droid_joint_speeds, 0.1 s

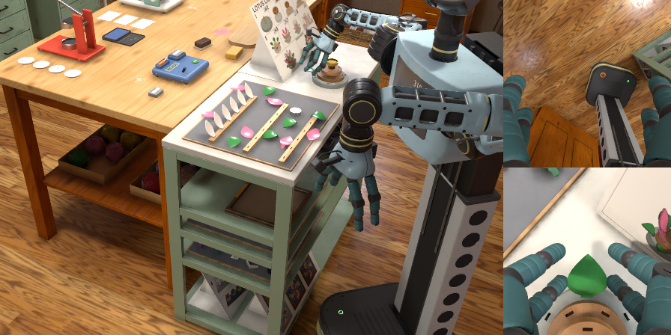R joints 107 140 -105 75 -73 70 -160, 116 -714 928, 51 0 -86, 0 -100 1, 39, tips 19 -28 131, 19 28 131, -19 28 131, -19 -28 131. L joints -15 128 26 99 -53 90 -53, 430 348 1190, 0 0 -100, 24 -97 0, 112, tips 19 66 131, 19 -66 131, -19 -66 131, -19 66 131. Torso joints 736. Base. Camera 855 1163 1918, -22 -78 -59, -97 25 3

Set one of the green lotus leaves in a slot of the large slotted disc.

[0.03, 0.00, -0.06, -0.03, 0.00, -0.04, -0.04, 0.65, 0.000, 0.000, 0.000, 0.000, 0.000, 0.000, 0.000, 0.000, 0.000, 0.000, 0.000, 0.000, 0.00, 0.00, 0.00, 0.00, 0.00, 0.00, 0.00, 0.00, 0.000, 0.000, 0.000, 0.000, 0.000, 0.000, 0.000, 0.000, 0.000, 0.000, 0.000, 0.000, 0.000, 0.000, 0.000, 0.00]
